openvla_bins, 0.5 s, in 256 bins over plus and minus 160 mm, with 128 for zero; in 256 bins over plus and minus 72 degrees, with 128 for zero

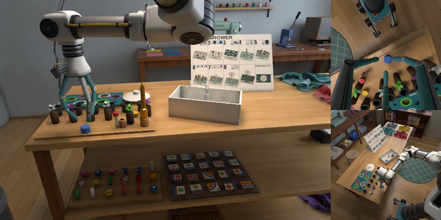R -273 20 786, 3 91 41, -62 -31 72, 48, tips 0 -31 200, 26 15 200, -26 15 200. Base. Camera 408, -2 -91 -41

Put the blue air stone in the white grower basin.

127 135 133 128 128 128 69 128 128 128 128 128 128 128 128 128 128 128 128
